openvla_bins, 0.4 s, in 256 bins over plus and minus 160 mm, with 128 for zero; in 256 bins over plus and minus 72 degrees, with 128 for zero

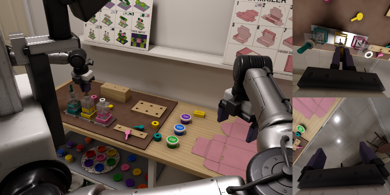R 257 81 659, -1 86 51, 50 44 -74, 94. L -300 -43 1160, 5 79 62, 91 22 -36, 11. Base. Camera 728, 1 -86 -51

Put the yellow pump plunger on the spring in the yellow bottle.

128 128 128 128 128 128 255 128 132 130 128 128 128 0 128 128 128
